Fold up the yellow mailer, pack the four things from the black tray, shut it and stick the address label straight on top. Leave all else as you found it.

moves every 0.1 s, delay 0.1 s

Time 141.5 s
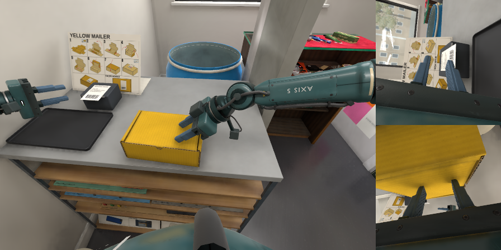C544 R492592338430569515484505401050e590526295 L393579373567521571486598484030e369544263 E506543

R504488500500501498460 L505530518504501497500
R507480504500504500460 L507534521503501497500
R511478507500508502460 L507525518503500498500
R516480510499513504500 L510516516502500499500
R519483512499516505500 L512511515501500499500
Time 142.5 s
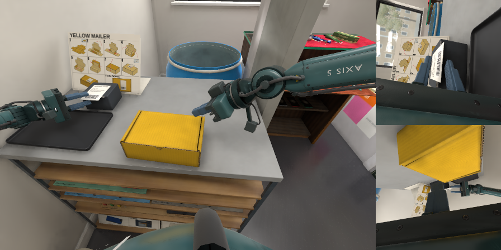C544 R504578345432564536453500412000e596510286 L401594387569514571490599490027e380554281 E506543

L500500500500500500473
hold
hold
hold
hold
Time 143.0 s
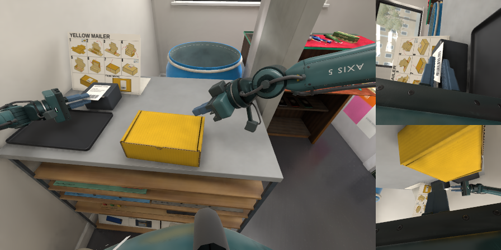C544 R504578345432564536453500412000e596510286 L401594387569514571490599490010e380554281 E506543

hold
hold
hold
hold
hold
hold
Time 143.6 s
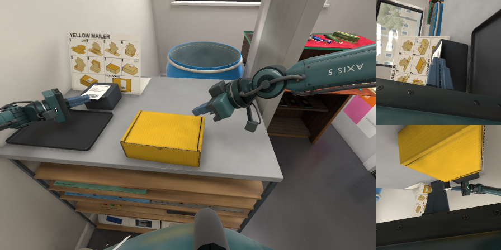C544 R504578345432564536453500412000e596510286 L401594387569513571492599490001e380554281 E506543

hold
R500500499
hold
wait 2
L497496497
L494492493
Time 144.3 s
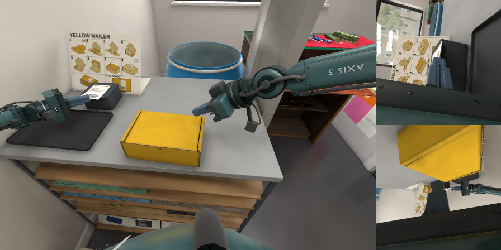C544 R504578345432564536453500412000e596509286 L401593386569513571492599490000e380554281 E506543

L491489491
L491488491
L491484490
L490480489
L490476487
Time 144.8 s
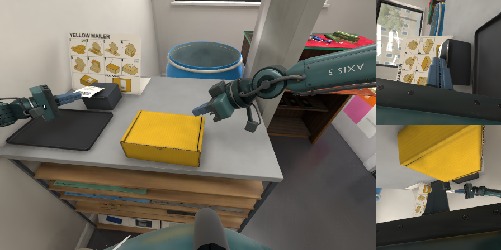C544 R504578345432564536453500412000e596509286 L397587382569514571490599490000e376550276 E506543

L492474486
L502477484
L513484482
L528493480499501499500
L538499478499501498500
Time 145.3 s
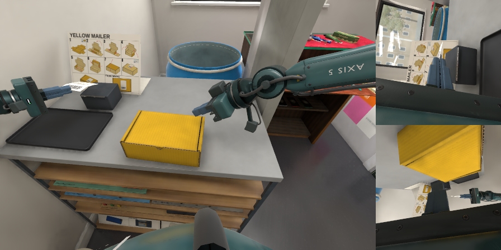C544 R504578345432564536453500412000e596509286 L400576373569514571490599489000e369544262 E506543

L545502477499501498500
L546503477
L546503476499501499500
L546502476499501499500
L546502476499501498500
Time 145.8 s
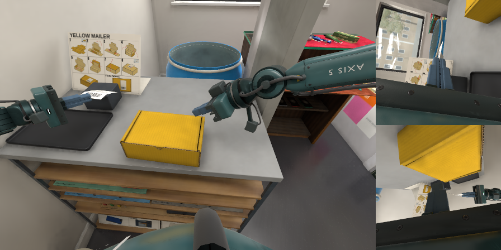C544 R504578345432564536453500412000e596509286 L421577362570514570492599488000e367544255 E506543

L547503476
L546503476499501499500
L544502477499501499500
L540502480499501499500
L535502483
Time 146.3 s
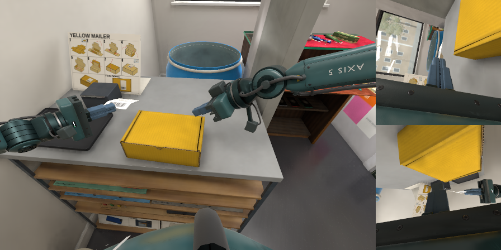C544 R504578345432564536453500412000e596509286 L446578349571513569495599486000e367544253 E506543

L532501484500501499500
L531501484
L530502485499501499500
L530502485e503501515
L536502482
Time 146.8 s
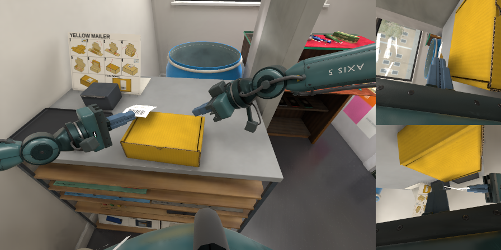C544 R504578345432564536453500412000e596509286 L461579341572513568497599485000e367547256 E506543

L542501479500500500500
L545504476
L543503478499500499500
L529503485
hold
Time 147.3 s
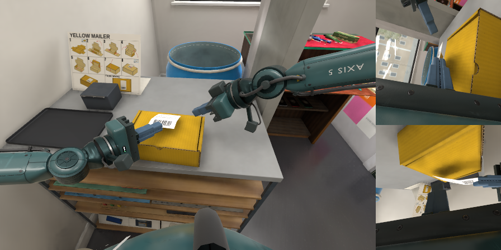C544 R504578345432564536453500412000e596509286 L482580330573513568498599484000e373549271 E506543

L501500499
hold
R499501501 L500501500499501500500
R490505504 L500507502497502501500
R479510509 L500513504495502501500
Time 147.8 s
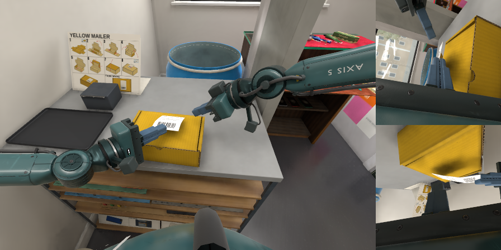C544 R503578345432564536453500412000e595509286 L483581330573513567498599483000e374550273 E506543

R473514512 L500517503493502501500
R472514512500501500500 L500518500491501501500
R473514509 L500517498490500501500e503493507
R473514506 L499515498491500501500e504488509
R480517504 L499510499494500501500e502492505
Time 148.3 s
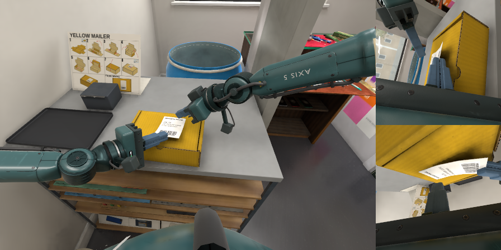C544 R489585350432564536453500412000e582511294 L484589330574524563495595469000e375549275 E506543

R488519502
R495517501
R499514500
R501513499
R501516498 L500499500500500500510
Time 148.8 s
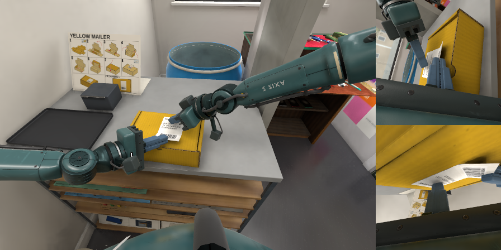C544 R484592352432563537452500412000e574515298 L483592330574527562494594465000e376548277 E506543

R501517498 L500499500500500500509
hold
hold
L499502498
L495500496
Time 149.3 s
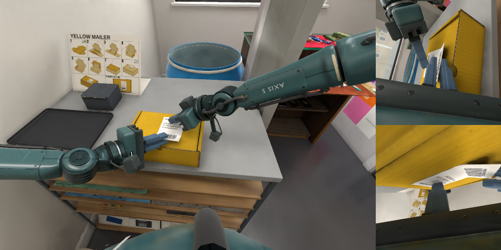C543 R484592352431561538452501412000e574515298 L483591331574527562495594466008e376547277 E506543

R502516497 L491499492
R502505495 L486496491
R502493492 L482494491
R499488486 L474491494
R496488478 L466488496
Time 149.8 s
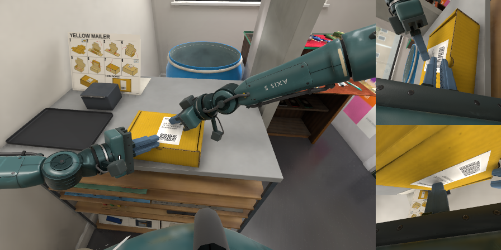C544 R485590349432564536453500412000e574513296 L477589326574527562494594465009e371546268 E506543

R497500480 L461485501
R499510488 L461482506500500499500
R500515495 L465479512
R500513498 L468477515e497504471
R500512499e500506501 L470476516e499508478
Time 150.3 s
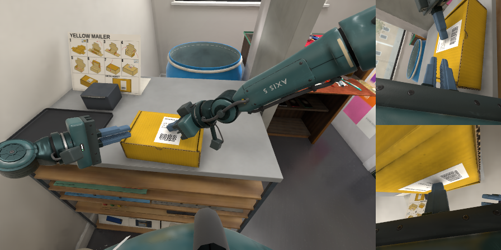C544 R483592343432564536453500412000e568505294 L458580329574527562494594465009e365543245 E506543

R501515499e495506504 L472477516
R501516499e494504505 L482485512
R502515498e495504504 L493495506
R502504496e499497498
R501492492e500488493
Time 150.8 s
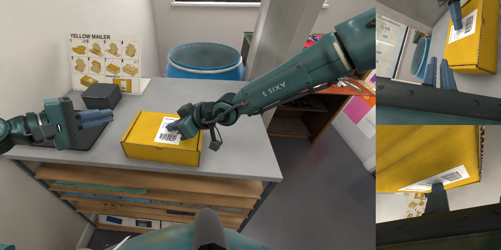C544 R483592343431562537453500412000e567505295 L448572334574527562495594466009e365545239 E506543

R497487485e493479489
R496487477e485474486
R497501478e482483491
R499511487e485495498
R500514495e490503503
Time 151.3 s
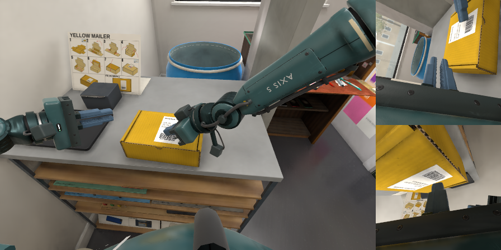C544 R482589335432564536453500412000e563497290 L448572334574527562495594466009e365545239 E506543

R500513497e494506505
R500511499e496507505 L500500500
R500513499e495507505
R501514499e495507504
R502513498e497505503 L500501501500500500540
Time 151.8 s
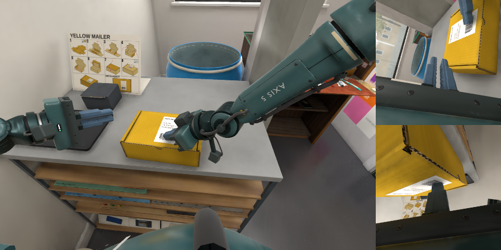C543 R482592334431562538453501412000e559499292 L448572334574527562495594466009e365545239 E506543

R505501498e504497498 L500501501500500500540
R509487497497500497540e514490492 L500501502500500500540
R519475497499500498540e530486486 L500500501500500500540
R531470495500500499540 L500499499500500500532
R542472493500500500540
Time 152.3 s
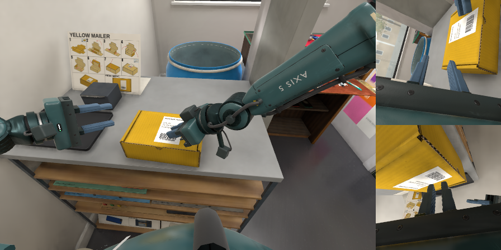C544 R488585333433564536453500412017e566495288 L448572334574527562495594466042e365545239 E506543

R547474493500500500538
R550475493
R548475493
R532484495
R513494498
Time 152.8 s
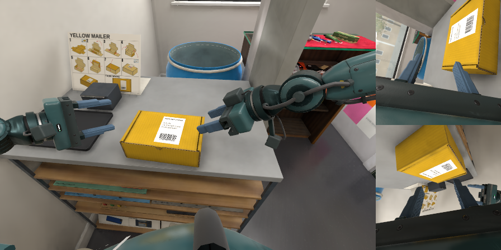C544 R513572329433564537452500412060e602498272 L448572334574527562495594466060e365545239 E506543

R501500500 L499501501
hold
hold
hold
hold
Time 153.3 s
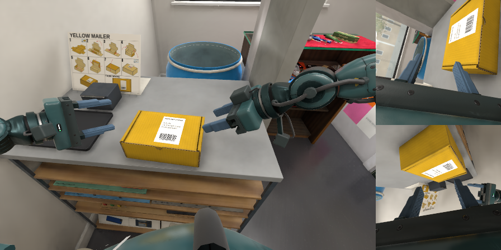C544 R513572329433564537452500412060e603498272 L448572334574527562495594466060e365545239 E506543

hold
hold
hold
hold
hold
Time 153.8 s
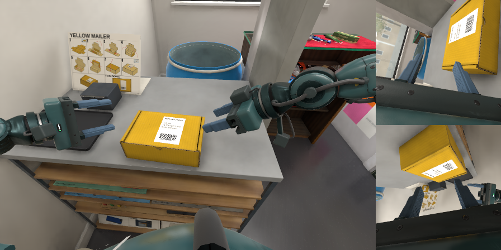C544 R513572329433564537452500412060e603498272 L448572334574527562495594466060e365545239 E506543

hold
hold
hold
hold
hold
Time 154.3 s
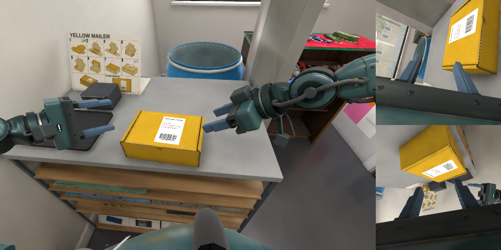C544 R513572329433564537452500412060e603498272 L448572334574527562495594466060e365545239 E506543

done
